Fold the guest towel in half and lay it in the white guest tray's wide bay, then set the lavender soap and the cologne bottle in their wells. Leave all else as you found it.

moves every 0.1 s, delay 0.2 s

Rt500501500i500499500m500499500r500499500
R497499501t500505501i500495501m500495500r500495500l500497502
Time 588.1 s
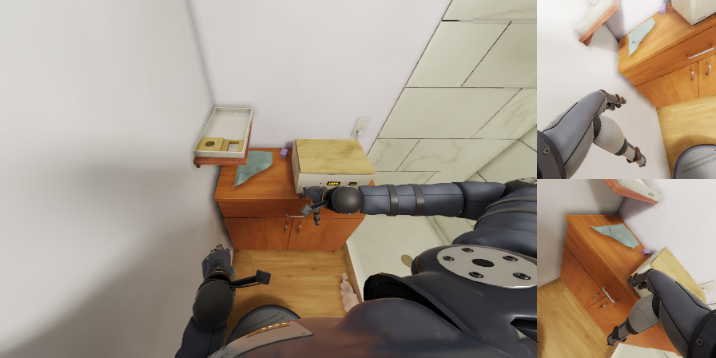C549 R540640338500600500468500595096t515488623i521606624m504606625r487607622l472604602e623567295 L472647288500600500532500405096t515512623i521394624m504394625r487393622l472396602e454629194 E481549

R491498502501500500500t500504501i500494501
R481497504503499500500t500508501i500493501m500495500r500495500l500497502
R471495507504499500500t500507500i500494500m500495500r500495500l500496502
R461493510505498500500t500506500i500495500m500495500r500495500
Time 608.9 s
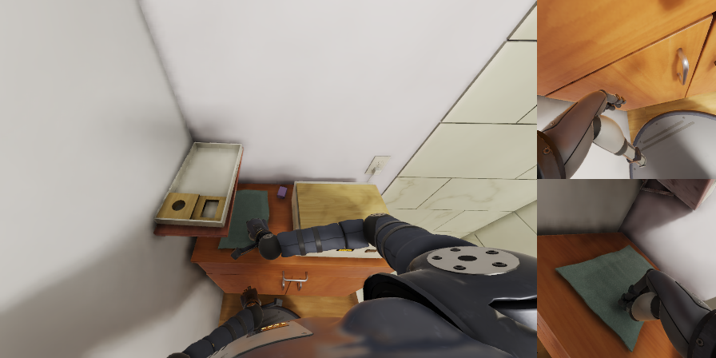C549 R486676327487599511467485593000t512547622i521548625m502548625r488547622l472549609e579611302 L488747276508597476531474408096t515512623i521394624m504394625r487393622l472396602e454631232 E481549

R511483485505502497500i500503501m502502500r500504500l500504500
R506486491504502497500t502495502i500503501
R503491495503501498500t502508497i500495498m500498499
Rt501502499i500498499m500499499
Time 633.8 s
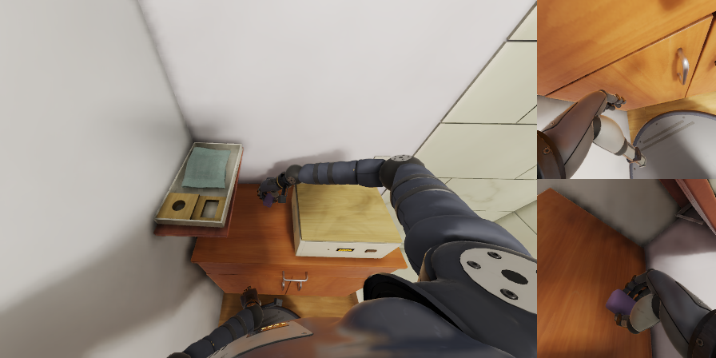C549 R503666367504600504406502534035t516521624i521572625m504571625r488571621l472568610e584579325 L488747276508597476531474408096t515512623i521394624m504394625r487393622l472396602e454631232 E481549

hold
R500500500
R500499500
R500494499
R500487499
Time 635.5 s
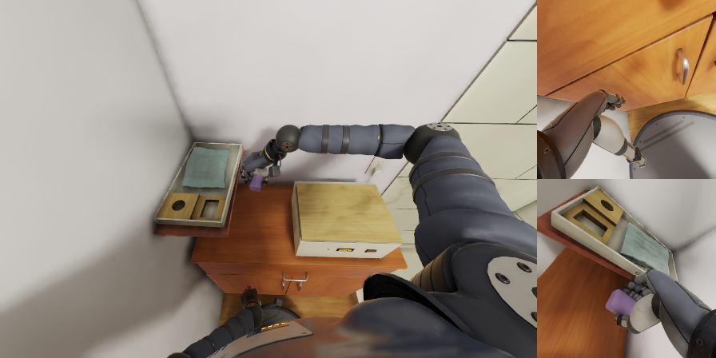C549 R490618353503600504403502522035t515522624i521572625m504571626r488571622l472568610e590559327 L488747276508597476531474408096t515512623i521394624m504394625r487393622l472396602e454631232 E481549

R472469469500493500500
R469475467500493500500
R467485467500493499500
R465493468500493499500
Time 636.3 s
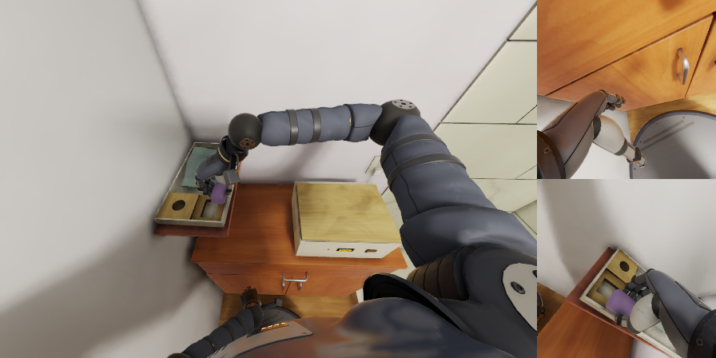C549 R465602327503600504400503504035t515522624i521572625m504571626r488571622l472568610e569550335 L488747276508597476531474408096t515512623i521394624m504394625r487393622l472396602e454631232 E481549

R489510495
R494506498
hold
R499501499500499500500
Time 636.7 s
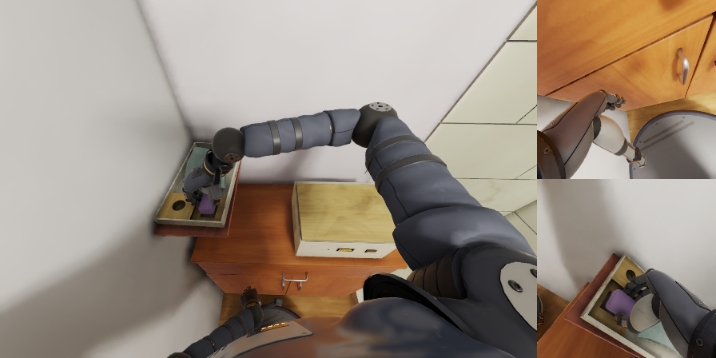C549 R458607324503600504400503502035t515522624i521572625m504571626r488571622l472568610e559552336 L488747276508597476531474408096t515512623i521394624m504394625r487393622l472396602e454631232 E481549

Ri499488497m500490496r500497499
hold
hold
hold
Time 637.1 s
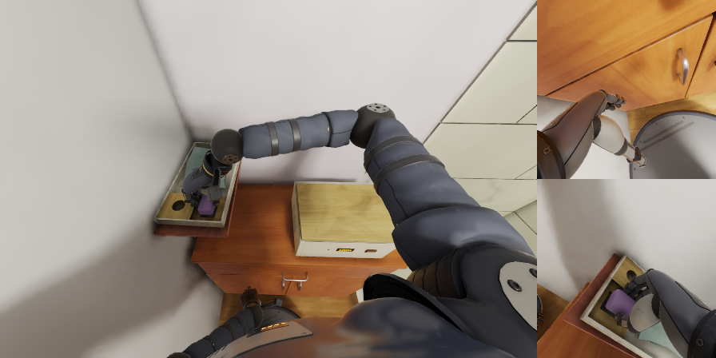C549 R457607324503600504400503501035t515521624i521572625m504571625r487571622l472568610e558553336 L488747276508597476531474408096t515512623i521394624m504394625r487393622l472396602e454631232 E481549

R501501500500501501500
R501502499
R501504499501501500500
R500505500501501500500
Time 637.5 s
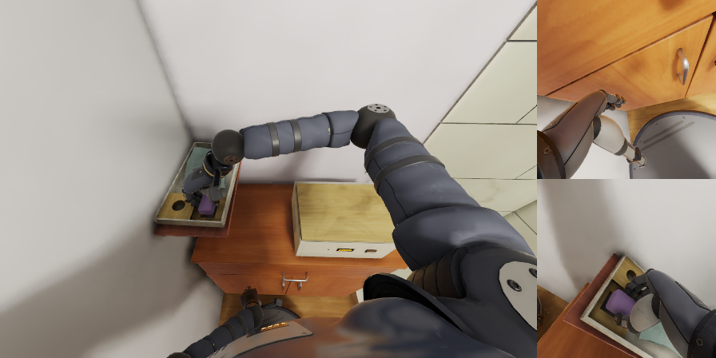C549 R457608323503600504400503502035t515521624i520571625m504571625r487571621l472568610e559553336 L488747276508597476531474408096t515512623i521394624m504394625r487393622l472396602e454631232 E481549

R500506499
R500506499500501500500
R500506500
R500505500
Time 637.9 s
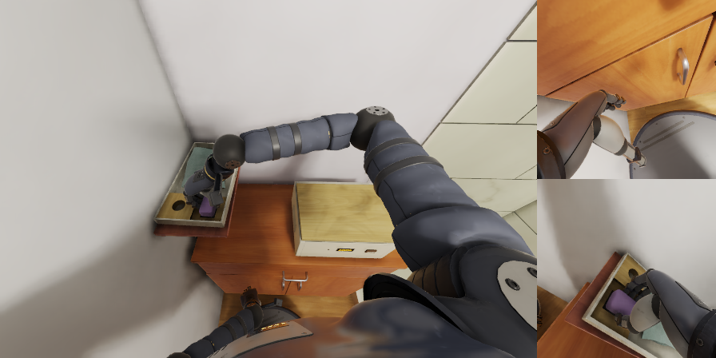C549 R457610323503600505400503503035t515521624i520571625m504571625r487571621l472568610e559555336 L488747276508597476531474408096t515512623i521394624m504394625r487393622l472396602e454631232 E481549

hold
R500501500
hold
hold
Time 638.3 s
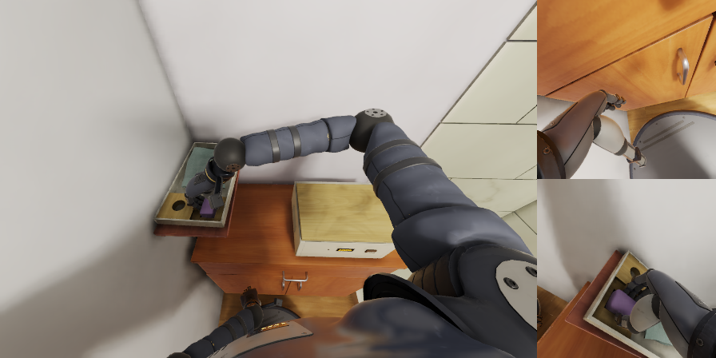C549 R457612323503600505400503503035t515521624i520571625m504571625r487571621l472568610e559556336 L488747276508597476531474408096t515512623i521394624m504394625r487393622l472396602e454631232 E481549

hold
Rt500512498i500494499m500495499r500499500
Rt500501500i500499500m500499500r500499500
Rt500499500i500502500m500502500r500502500l500502500
Rt500498500i500503500m500503500r500503500l500503500
Rt500497500i500504500m500504500r500505500l500505500
Rt500495500i500506500m500506500r500507500l500510500
Ri500504500l500511500
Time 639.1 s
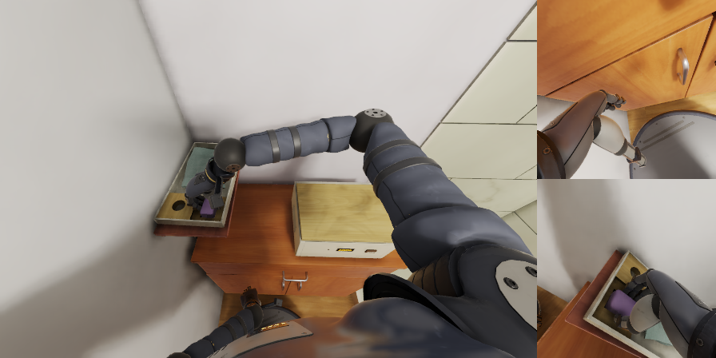C549 R457612323503600505400503503039t515519624i521573625m504573625r487572622l472569610e559556336 L488747276508597476531474408096t515512623i521394624m504394625r487393622l472396602e454631232 E481549

Rt500498500
hold
hold
hold
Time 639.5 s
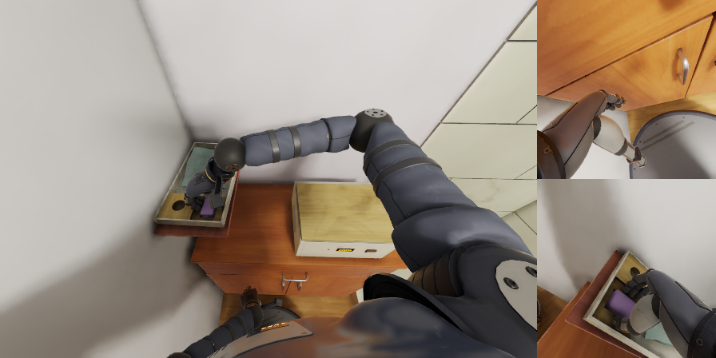C549 R457612323503600505400503503049t515514624i521578625m504579625r487579622l472581610e559556336 L488747276508597476531474408096t515512623i521394624m504394625r487393622l472396602e454631232 E481549

hold
R500499499
R500497500
R500494500
R500491500
R500487499
R500484500
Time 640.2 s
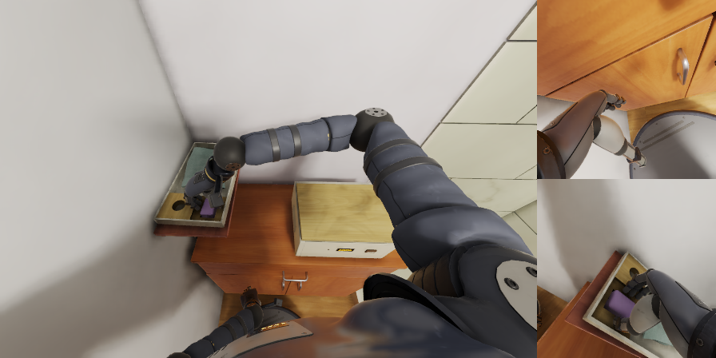C549 R457610323503600505400503503049t515515624i521578625m504579625r487579622l472582610e559555336 L488747276508597476531474408096t515512623i521394624m504394625r487393622l472396602e454631232 E481549

R500485500
R500489500
R500494500
hold
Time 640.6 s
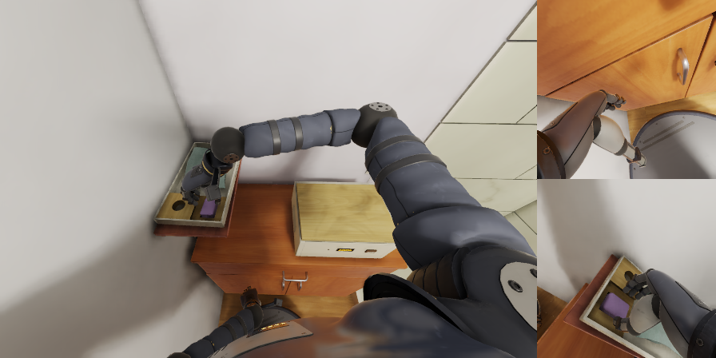C549 R457604323503600505400503503049t515515624i521578625m504579625r487579622l472582610e559552336 L488747276508597476531474408096t515512623i521394624m504394625r487393622l472396602e454631232 E481549

hold
hold
R506499501t500499500i500502500m500501500r500501500l500501499
R513498503
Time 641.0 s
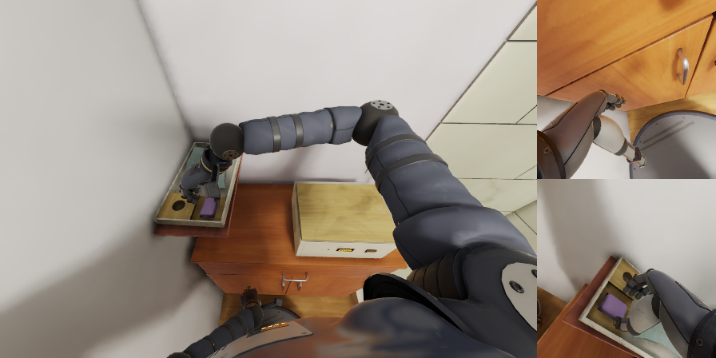C549 R457603323503600505400503503049t515515624i521578625m504579625r487579622l472582610e559551336 L488747276508597476531474408096t515512623i521394624m504394625r487393622l472396602e454631232 E481549

R524497508500501498500e523495499
R535497512499502497500e531493495
R544497516499503497500e540494492
R549497519499503496500e544496489
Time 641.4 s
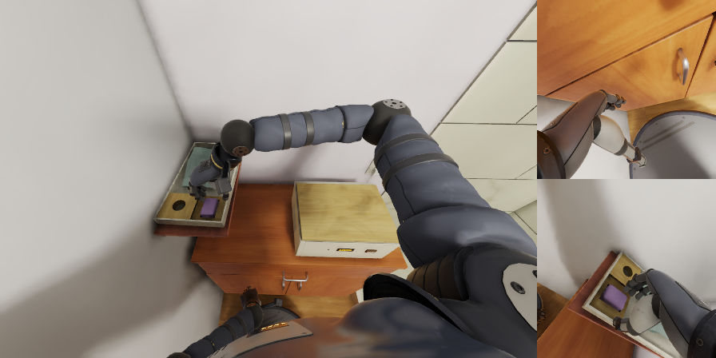C549 R465602326505600505400504504051t515514624i521580625m504580625r487580621l472583609e565551336 L488747276508597476531474408096t515512623i521394624m504394625r487393622l472396602e454631232 E481549

R550498521498503495500e543497487
R550498522498503495500e540498485
R550499522499503495500e540498482
R550499521499503495500e537498481
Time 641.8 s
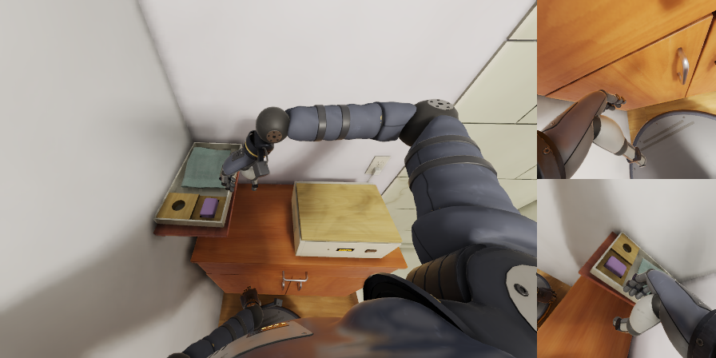C549 R486601334510599502401510509051t515514624i521580625m504580625r487580621l472583609e582549331 L488747276508597476531474408096t515512623i521394624m504394625r487393622l472396602e454631232 E481549

R550499521498504495500e535498480
R550499521498504495500
R550500521499503495500
R550501521499503495500
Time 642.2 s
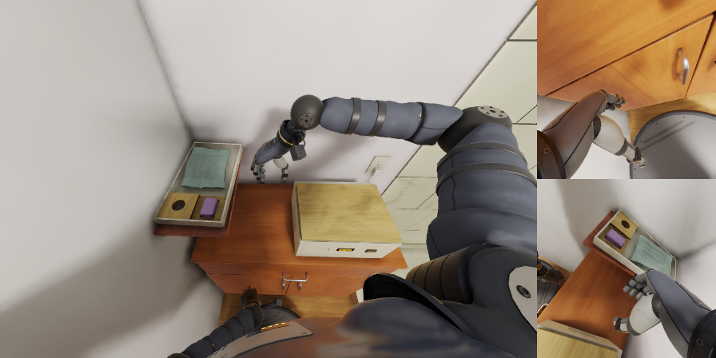C549 R508600343517599499402517514051t515514624i521580625m504580625r487580621l472583609e599548323 L488747276508597476531474408096t515512623i521394624m504394625r487393622l472396602e454631232 E481549

R550500521498504495500
R550500521498504496500
R550501520499503496500
R551501520499503495500e515498483
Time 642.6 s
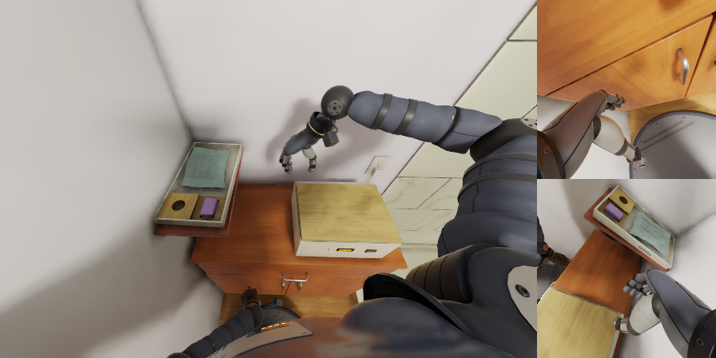C549 R530600352523597496405523518051t515514624i521580625m504580625r487580621l472583609e610549314 L488747276508597476531474408096t515512623i521394624m504394625r487393622l472396602e454631232 E481549

R551501520499504495500e513497485
R551501519499504495500e511499487
R551502518499504496500e509500488
R551502518499504496500
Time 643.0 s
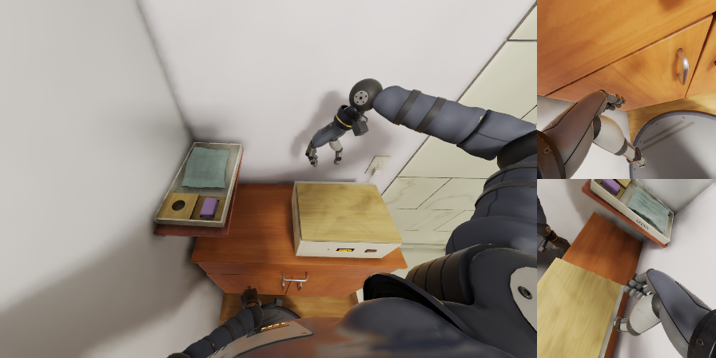C549 R553601360529596493407530523051t515514624i521580625m504580625r487580621l472583609e617548306 L488747277508597476531474408096t515512623i521394624m504394625r487393622l472396602e454631232 E481549

R552502518499504496500
R551503517499503496500
R546503514499503496500
R539502511499503497500
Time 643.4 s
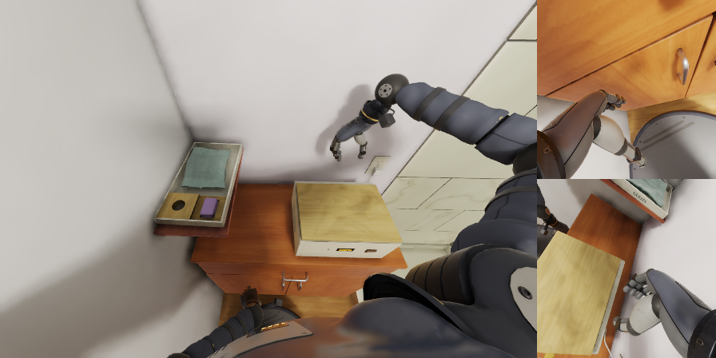C549 R576602368533594489410535528051t515514624i521580625m504580625r487580621l472583609e621549302 L488747276508597476531474408096t515512623i521394624m504394625r487393622l472396602e454631232 E481549

R528501508500502497500
R517501505
R508500502500501499500
hold
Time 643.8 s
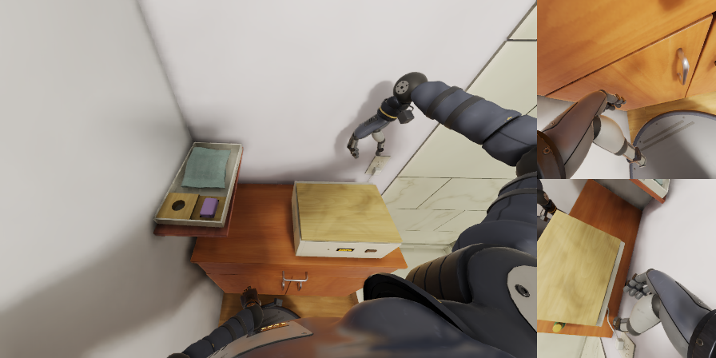C549 R591603372537592487413539530051t515514624i521580625m504580625r487580621l472583609e622549300 L488747276508597476531474408096t515512623i521394624m504394625r487393622l472396602e454631232 E481549

hold
R499500500
Ri500499500l500499500
R502502499500502500500
R505505497501504500500
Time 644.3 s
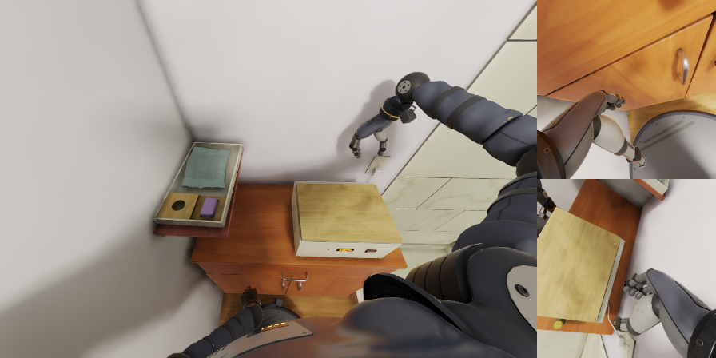C549 R592603372537592487413539531051t515514624i521580625m504580625r487580621l472583609e622549300 L488747276508597476531474408096t515512623i521394624m504394625r487393622l472396602e454631232 E481549

R511509495501508501500
R516512493501512502500
R520515491502516502500t500501500
R523518490502518501500
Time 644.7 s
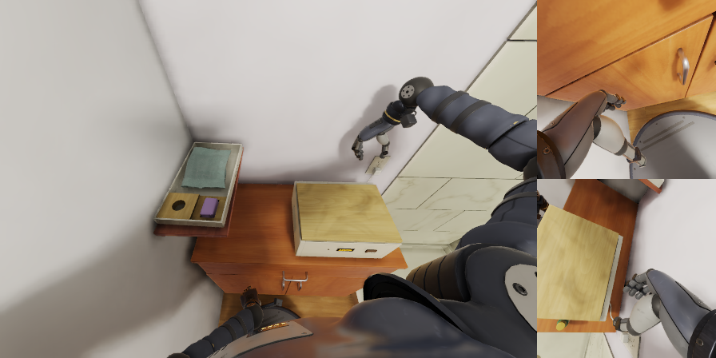C549 R596606371535592484416538539051t515514624i521579625m504580625r487580621l472582609e624550298 L488747276508597476531474408096t515512623i521394624m504394625r487393622l472396602e454631232 E481549

R524518489502518501500
R524518489502518501500
R524518489502518501500
R524518488502518501500
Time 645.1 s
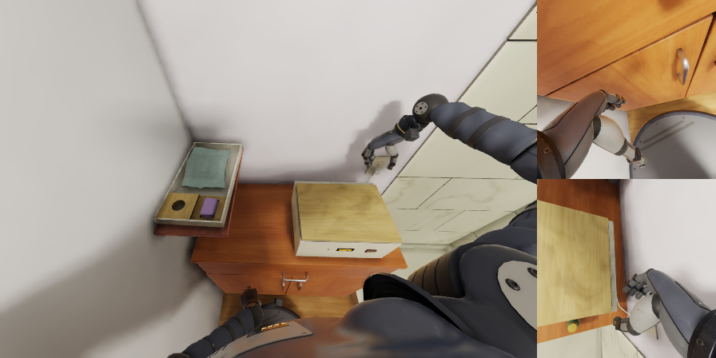C549 R605613366528594479428535560050t515514624i521579625m504580625r487580621l472582609e628551289 L488747276508597476531474408096t515512623i521394624m504394625r487393622l472396602e454631232 E481549

R523518488503518501500
R521518487503518501500
R519519486503518501500
R518520486503518501500
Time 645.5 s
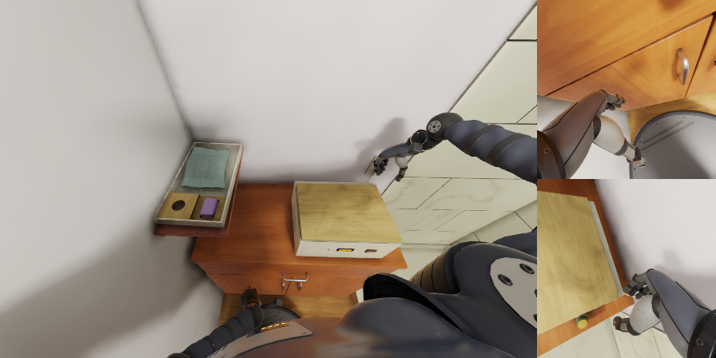C549 R615621361520595475447532579050t515514624i521579625m504580625r487580621l472582609e632550280 L488747276508597476531474408096t515512623i521394624m504394625r487393622l472396602e454631232 E481549

R516521484502518500500e506499482
R513522484502518500500e505500483
R511523483503518501500e504499484
R509525482504518501500e504497486
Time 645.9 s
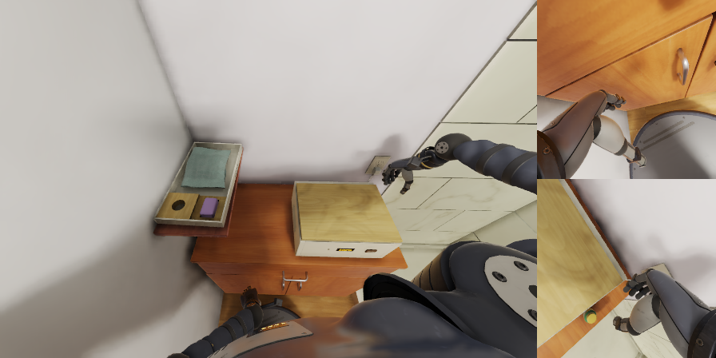C549 R622630354512596474470528591050t515514624i521579625m504580625r487580621l472582609e634549272 L488747276508597476531474408096t515512623i521394624m504394625r487393622l472396602e454631232 E481549

R506529481503518500500e502498490
R505532482503518500500
R503532484503515500500
R501530487503512500500
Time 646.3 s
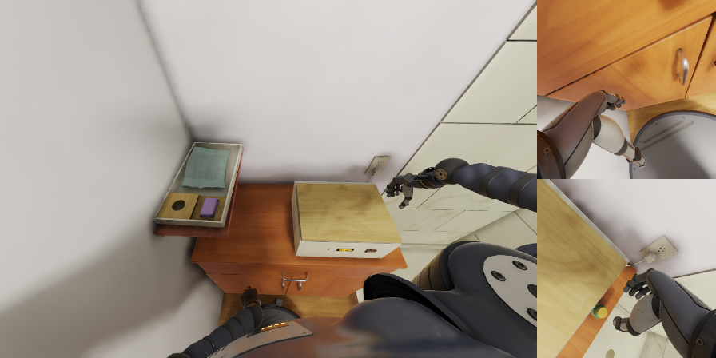C549 R625642347505597477496524597050t515514624i521579625m504580625r487580621l472582609e635549267 L488747277508597476531474408096t515512623i521394624m504394625r487393622l472396602e454631232 E481549

R500523491502508501500
R500515495501504501500
R500507498500502500500
hold
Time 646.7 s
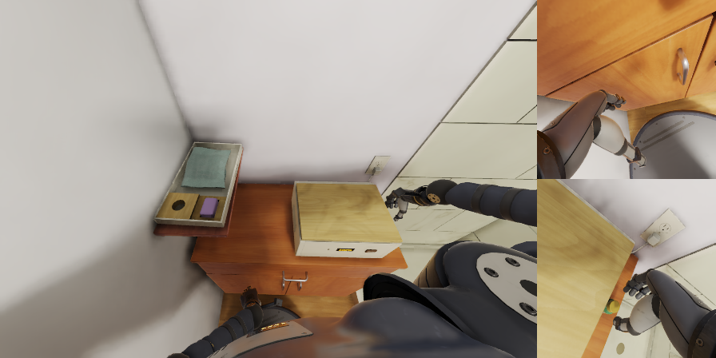C549 R626653342500598480511520597050t515514624i521579625m504580625r487580621l472582609e635549268 L488747276508597476531474408096t515512623i521394624m504394625r487393622l472396602e454631232 E481549

hold
hold
R499504499
R499509498
R499516497
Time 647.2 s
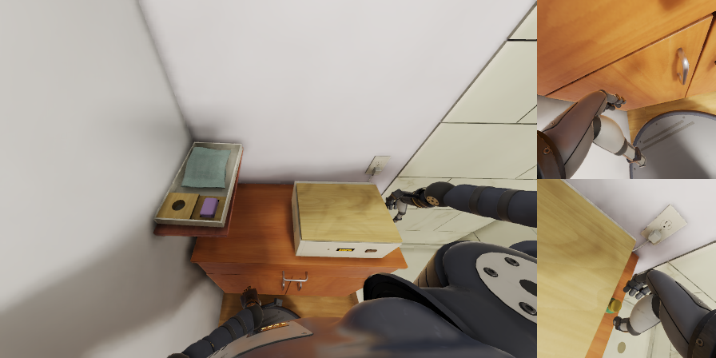C549 R626655342500598480512520597050t515514624i521579625m504580625r487580621l472582609e635549269 L488747276508597476531474408096t515512623i521394624m504394625r487393622l472396602e454631232 E481549

R498521497
R498524497
R498523498
R498518498500501500500
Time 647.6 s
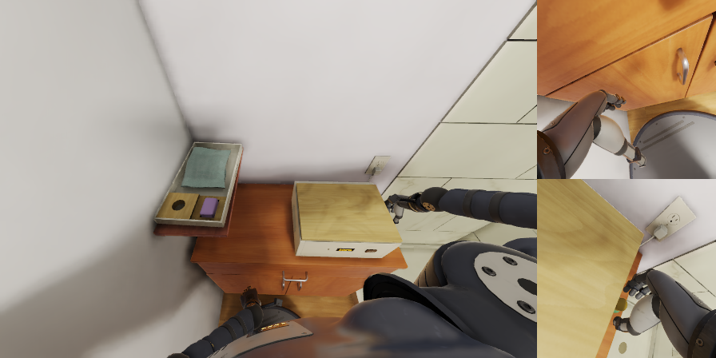C549 R625661341500598479512520597050t515514624i521579625m504580625r487580621l472582609e634551273 L488747276508597476531474408096t515512623i521394624m504394625r487393622l472396602e454631232 E481549

R499513499
R500508499
R500504500
R500502500
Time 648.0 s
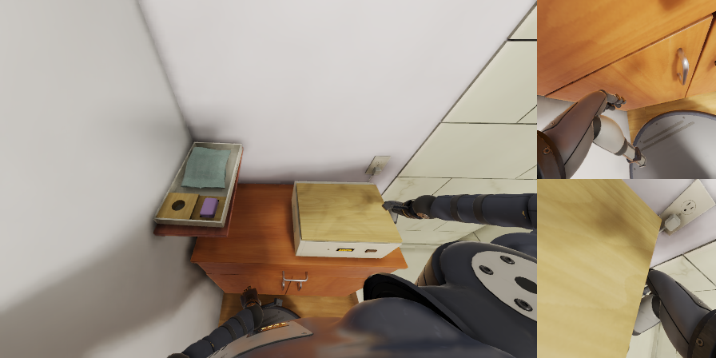C549 R624669340500598479513521597050t515514624i521579625m504580625r487580621l472582609e632553279 L488747276508597476531474408096t515512623i521394624m504394625r487393622l472396602e454631232 E481549

hold
hold
hold
Rt500505500i500495500m500495500r500495500l500493500
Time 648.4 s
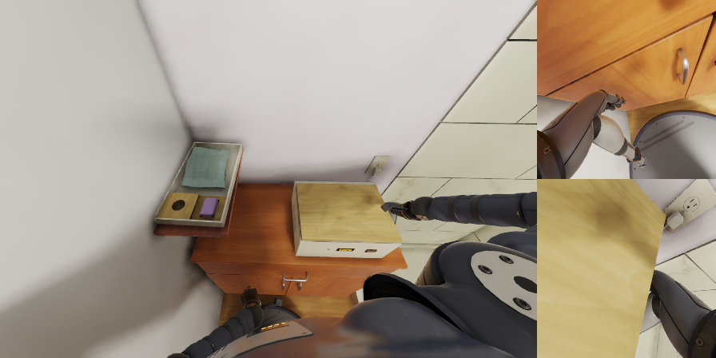C549 R624671340500598479513521597050t515514624i521579625m504580625r487580621l472582609e632553281 L488747276508597476531474408096t515512623i521394624m504394625r487393622l472396602e454631232 E481549

hold
Ri500495500m500495500r500495500l500493500
Rt500504500i500495500m500495500r500495500l500494500
Rt499504500i500495500m500495500r500495500l500494500
Rt499504500i500495500m500495500r500495500l500494500
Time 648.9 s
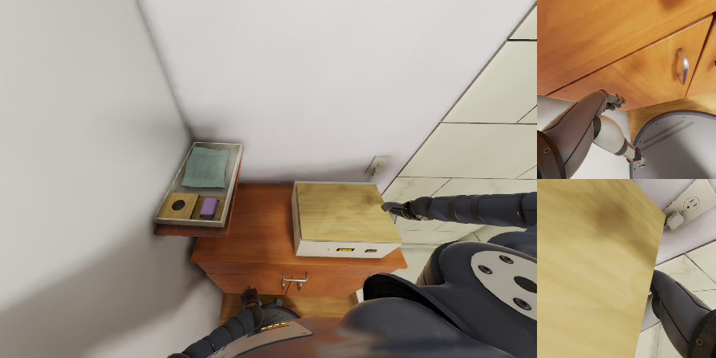C549 R624671340500598479513520597041t516519625i521575625m504575625r487575622l472575609e632553281 L488747276508597476531474408096t515512623i521394624m504394625r487393622l472396602e454631232 E481549

Rt500504500i500494500m500495500r500495500l500495500
Rt500501500i500499500m500495500r500495500l501495500
Rt500504499i500498499m500499499r500494500l501498500
Rt501512498i500495499m500498499
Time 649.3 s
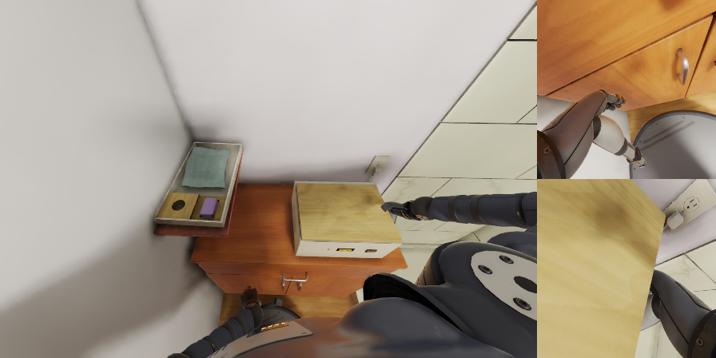C549 R624671340500598479513520597033t515522625i521570626m504570626r487569622l472568609e632553281 L488747276508597476531474408096t515512623i521394624m504394625r487393622l472396602e454631232 E481549

Rt501520495i500491498m500497498
Rt502521494i500489497m501495498
Ri500487497m501493498r500499500l500499500
Rt501519495
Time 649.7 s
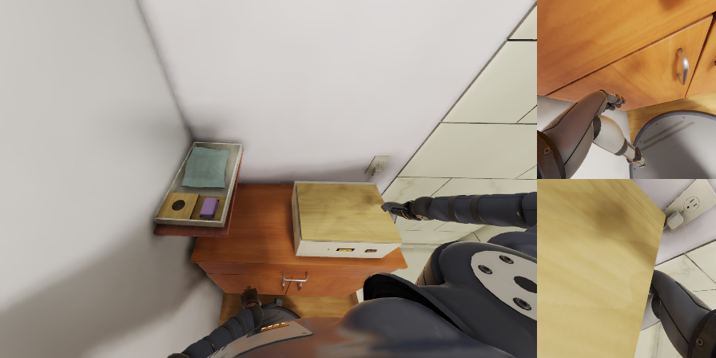C549 R624671340500598479512520597031t515524624i521569626m504569625r487564622l473566609e632553281 L488747276508597476531474408096t515512623i521394624m504394625r487393622l472396602e454631232 E481549

R500498500m500492498
R500494500
R500487501
R500478502
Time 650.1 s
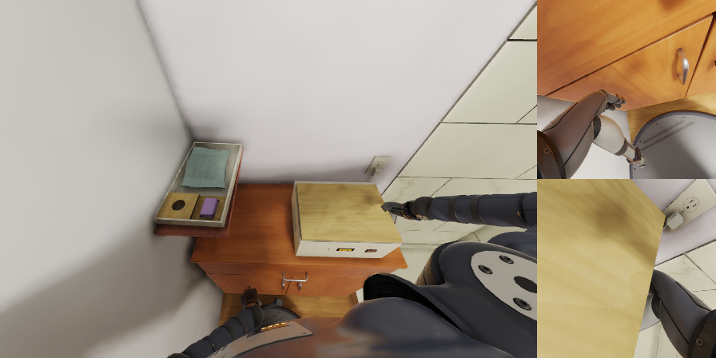C549 R624670340500598479513520597030t515525624i522569626m504570626r487563621l473565609e632553280 L488747276508597476531474408096t515512623i521394624m504394625r487393622l472396602e454631232 E481549

R501473502e506490484
R502472502499500499500e504489485 Le501499501
R502477502
R501484502
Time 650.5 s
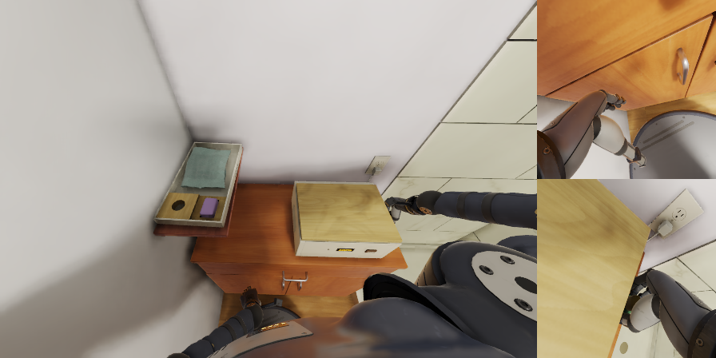C549 R625662341500598479513520597029t515525624i522569626m504570626r487563621l473565609e634551275 L488747276508597476531474408096t515512623i521394624m504394625r487393622l472396602e454631232 E481549

R501490502
hold
hold
hold
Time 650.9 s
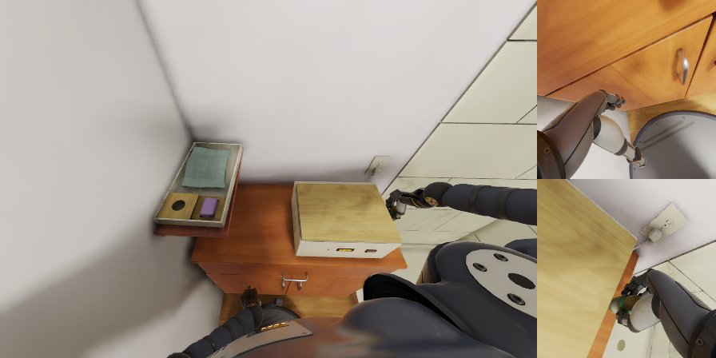C549 R626655341501598479513521597029t515525624i522569626m504570626r487563621l473565609e634548271 L488747276508597476531474408096t515512623i521394624m504394625r487393622l472396602e454631232 E481549

R499494500
R499486500500499500500t503518495
R498474500
R495463500500498500500
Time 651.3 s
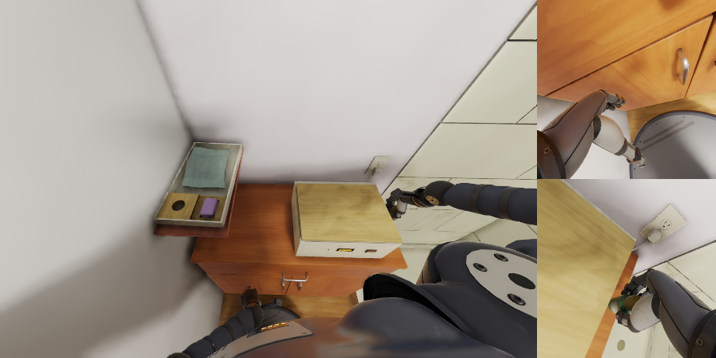C549 R625653341501598478513521597029t515525624i522569626m504570626r487563621l473565609e634548270 L488747276508597476531474408096t515512623i521394624m504394625r487393622l472396602e454631232 E481549

R491454501500497499500
R486450501499495498500e502494478
R480450501499494499500e501498483
R475453501499493499500
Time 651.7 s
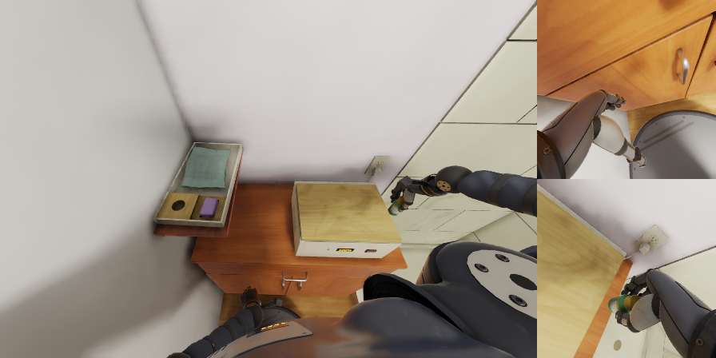C549 R623637342503598479509521597029t516525624i522569626m504569626r487563621l473565609e635544262 L488747276508597476531474408096t515512623i521394624m504394625r487393622l472396602e454631232 E481549

R468458501499492499500
R462462501499491499500
R457467501499491500500
R453472500499491500500t500518495
